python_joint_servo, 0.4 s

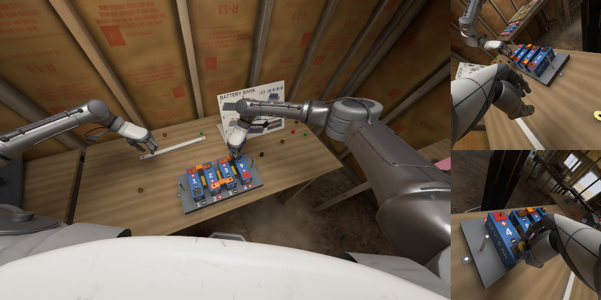R joints 71 27 -83 80 115 -72 -92, 553 -11 128, 1 -1 -100, -85 52 -1, 9, tips 17 38 133, 27 71 136, 6 55 130, -11 45 62. L joints 20 78 -32 109 110 -65 -67, 486 401 192, 0 0 -100, -3 100 0, 28, tips 15 -28 135, 26 -73 135, 6 -72 135, -11 -43 71. Torso joints 923. Base. Head 5 55. Camera 131 11 761, 57 5 -82, 9 -100 0
right.servo_j([1.239, 0.480, -1.444, 1.401, 2.006, -1.253, -1.603])
right.gripper.move(0.009)
right.move_thumb(0.017, 0.038, 0.133)
right.move_index(0.027, 0.071, 0.136)
right.move_middle(0.006, 0.055, 0.130)
right.move_ring(-0.011, 0.045, 0.062)
left.servo_j([0.357, 1.355, -0.552, 1.909, 1.917, -1.126, -1.166])
left.gripper.move(0.028)
left.move_thumb(0.015, -0.028, 0.135)
left.move_index(0.026, -0.073, 0.135)
left.move_middle(0.006, -0.072, 0.135)
left.move_ring(-0.011, -0.043, 0.071)
torso.move(0.923)
base.move(0.000, 0.000, 0.000)
head.move(0.093, 0.961)

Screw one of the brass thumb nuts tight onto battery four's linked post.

right.servo_j([1.232, 0.698, -1.617, 1.771, 1.657, -0.593, -0.612])
right.gripper.move(0.000)
right.move_thumb(0.017, 0.048, 0.129)
right.move_index(0.024, 0.062, 0.133)
right.move_middle(0.006, 0.061, 0.133)
right.move_ring(-0.011, 0.045, 0.060)
left.servo_j([0.356, 1.355, -0.551, 1.905, 1.919, -1.127, -1.171])
left.gripper.move(0.029)
left.move_thumb(0.015, -0.028, 0.134)
head.move(0.095, 0.961)
